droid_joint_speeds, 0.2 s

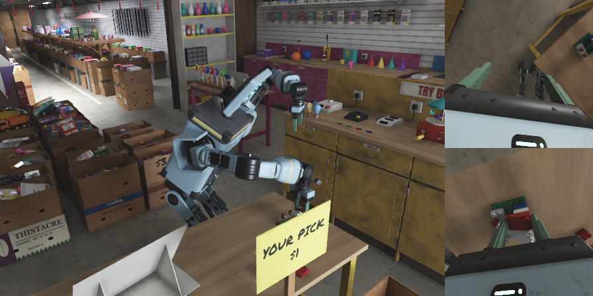R joints 127 26 -112 88 -83 72 1, 557 -138 81, 0 -1 -100, 86 -52 1, 47. L joints 7 140 42 109 134 -82 45, 432 248 363, 1 0 -100, 0 -100 0, 110. Torso joints 363. Base. Camera 842 -1535 984, -41 83 -38, 90 43 -4

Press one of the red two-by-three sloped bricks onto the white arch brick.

[-0.04, -0.01, -0.01, -0.03, -0.02, -0.03, -0.01, 0.67, -0.01, 0.01, 0.00, -0.01, 0.00, 0.00, -0.01, 0.00, -0.001, 0.000, 0.000, 0.00]
